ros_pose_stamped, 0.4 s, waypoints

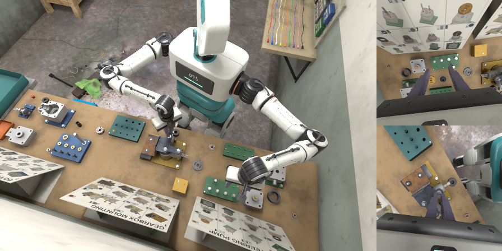R 344 -1 139, 0 0 -100, -93 36 0, 11. L 400 400 212, 0 0 -100, 35 -94 0, 60. Base. Camera 674 333 1090, -39 -26 -88, -59 81 2
right_pose: {position: {x: 0.3439, y: -0.0015, z: 0.1389}, orientation: {x: -0.565, y: 0.825, z: 0.000, w: 0.001}}
right_gripper: {position: 0.0109}
left_pose: {position: {x: 0.4001, y: 0.4002, z: 0.2122}, orientation: {x: 0.984, y: 0.177, z: 0.001, w: 0.000}}
left_gripper: {position: 0.0600}
base: {forward: 0.0000, left: 0.0000, turn_left: 0.000}

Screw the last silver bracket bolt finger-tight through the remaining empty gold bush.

right_pose: {position: {x: 0.3435, y: -0.0015, z: 0.1222}, orientation: {x: -0.565, y: 0.825, z: 0.000, w: 0.002}}
right_gripper: {position: 0.0002}
left_pose: {position: {x: 0.4002, y: 0.4000, z: 0.2125}, orientation: {x: 0.984, y: 0.177, z: 0.001, w: 0.000}}
base: {forward: 0.0000, left: 0.0001, turn_left: 0.000}
